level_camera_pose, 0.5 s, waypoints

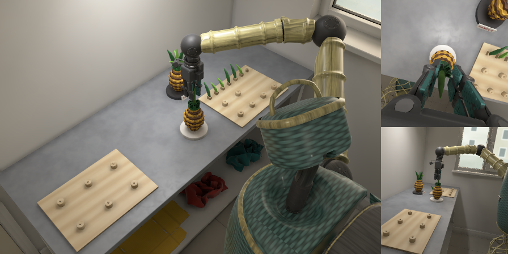R 1 996 1128, 0 100 1, 70 -1 72, 27. Base. Camera 1997, 0 73 68, 100 1 0
R500749532500600501570499572027 B500500500

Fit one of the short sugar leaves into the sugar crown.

R501729534500600500570500572027
